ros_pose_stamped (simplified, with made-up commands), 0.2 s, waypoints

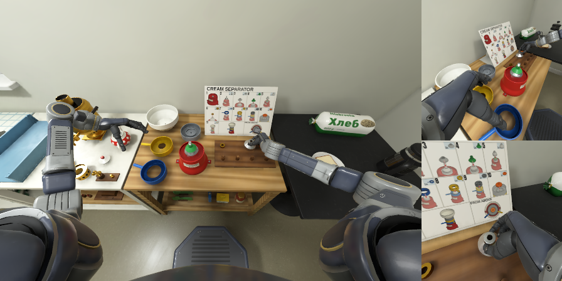R 605 -238 63, 37 44 -82, 77 -64 0, 17, tips 15 24 124, 15 69 125, 7 44 74, -10 41 66, -22 39 59. L 488 330 230, -32 -48 -82, -83 55 0, 96, tips 15 12 123, 21 -106 124, 4 -106 125, -13 -107 122, -28 -104 102. Base. Head 0 52. Camera 109 0 711, 61 0 -79, 0 -100 0
right_pose: {position: {x: 0.6048, y: -0.2380, z: 0.0626}, orientation: {x: -0.862, y: -0.407, z: -0.273, w: 0.127}}
right_gripper: {position: 0.0171}
right_thumb: {thumb_x: 0.0155, thumb_y: 0.0242, thumb_z: 0.1245}
right_index: {index_x: 0.0154, index_y: 0.0685, index_z: 0.1253}
right_middle: {middle_x: 0.0066, middle_y: 0.0440, middle_z: 0.0736}
right_ring: {ring_x: -0.0096, ring_y: 0.0407, ring_z: 0.0661}
right_little: {little_x: -0.0217, little_y: 0.0388, little_z: 0.0593}
left_pose: {position: {x: 0.4882, y: 0.3304, z: 0.2298}, orientation: {x: 0.450, y: -0.841, z: 0.142, w: 0.264}}
left_gripper: {position: 0.0960}
left_thumb: {thumb_x: 0.0150, thumb_y: 0.0120, thumb_z: 0.1231}
left_index: {index_x: 0.0211, index_y: -0.1057, index_z: 0.1242}
left_middle: {middle_x: 0.0040, middle_y: -0.1062, middle_z: 0.1253}
left_ring: {ring_x: -0.0125, ring_y: -0.1069, ring_z: 0.1215}
left_little: {little_x: -0.0281, little_y: -0.1044, little_z: 0.1022}
base: {forward: 0.0000, left: 0.0000, turn_left: 0.000}
head: {pan: -0.001, tilt: 0.909}

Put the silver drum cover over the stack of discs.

right_pose: {position: {x: 0.6049, y: -0.2381, z: 0.0625}, orientation: {x: -0.862, y: -0.407, z: -0.273, w: 0.127}}
right_gripper: {position: 0.0136}
right_thumb: {thumb_x: 0.0155, thumb_y: 0.0286, thumb_z: 0.1235}
right_index: {index_x: 0.0154, index_y: 0.0646, index_z: 0.1244}
right_middle: {middle_x: 0.0065, middle_y: 0.0440, middle_z: 0.0737}
right_ring: {ring_x: -0.0097, ring_y: 0.0407, ring_z: 0.0663}
right_little: {little_x: -0.0215, little_y: 0.0389, little_z: 0.0593}
left_pose: {position: {x: 0.4882, y: 0.3303, z: 0.2298}, orientation: {x: 0.450, y: -0.841, z: 0.142, w: 0.264}}
left_thumb: {thumb_x: 0.0150, thumb_y: 0.0119, thumb_z: 0.1231}
left_index: {index_x: 0.0211, index_y: -0.1056, index_z: 0.1242}
base: {forward: 0.0000, left: -0.0001, turn_left: 0.000}
head: {pan: 0.002, tilt: 0.908}
